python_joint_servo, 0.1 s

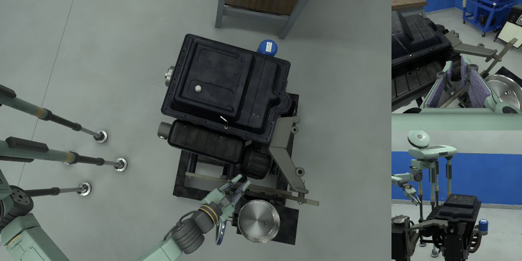R joints -8 99 -84 83 -76 36 -9, 576 656 1020, -8 87 -48, 99 11 3, 18. Torso joints 616. Camera 476 552 1885, -14 9 -99, 56 83 0
arm.servo_j([-0.141, 1.724, -1.472, 1.444, -1.331, 0.625, -0.151])
arm.gripper.move(0.018)
torso.move(0.616)

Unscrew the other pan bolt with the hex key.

arm.servo_j([-0.203, 1.509, -1.313, 1.393, -1.150, 0.722, -0.570])
